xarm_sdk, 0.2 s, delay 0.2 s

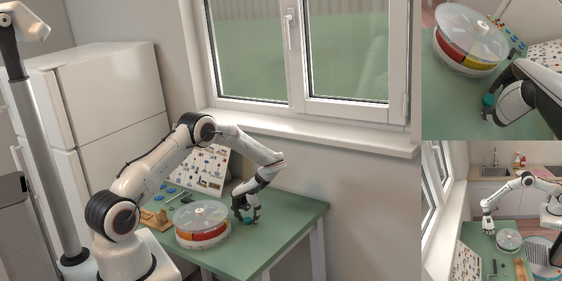R 610 290 21, 0 0 -100, -49 87 0, 25, tips 21 34 177, 22 100 178, 9 62 106, -14 57 94, -30 55 84. Base. Camera -69 -1045 957, 37 86 -36, 88 -44 -15
arm.set_servo_cartesian([609.9, 289.5, 21.3, -180.0, -0.1, -150.3])
arm.set_gripper_position(157)
arm.move_thumb(21.4, 34.5, 176.6)
arm.move_index(21.8, 99.9, 177.7)
arm.move_middle(9.2, 61.8, 105.6)
arm.move_ring(-14.1, 57.4, 93.9)
arm.move_little(-30.2, 55.3, 84.2)
base.move(0.0, 0.0, 0.0)

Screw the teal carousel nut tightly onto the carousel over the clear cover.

arm.set_servo_cartesian([609.6, 289.6, 21.1, -180.0, -0.1, -150.3])
arm.set_gripper_position(104)
arm.move_thumb(21.5, 40.8, 176.6)
arm.move_index(21.3, 95.3, 177.7)
arm.move_middle(9.2, 61.8, 105.7)
arm.move_ring(-14.1, 57.5, 93.9)
arm.move_little(-30.0, 55.4, 83.9)
base.move(0.2, -0.1, 0.0)
